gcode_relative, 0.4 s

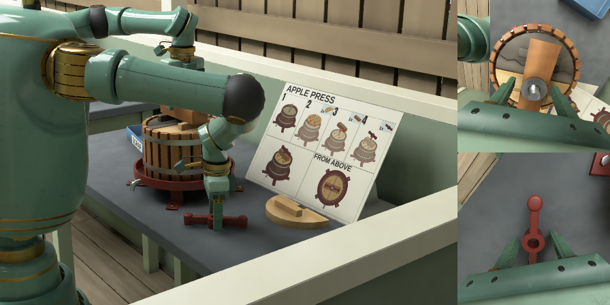R 393 -260 758, -1 0 -100, 50 86 0, 62. L 483 -4 981, -1 -1 -100, 100 -4 -1, 72. Base. Camera -470 -1376 1404, 60 74 -32, 78 -63 0

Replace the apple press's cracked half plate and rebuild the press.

T2 G91 G1 X0.1 Y0.3 Z-6.8
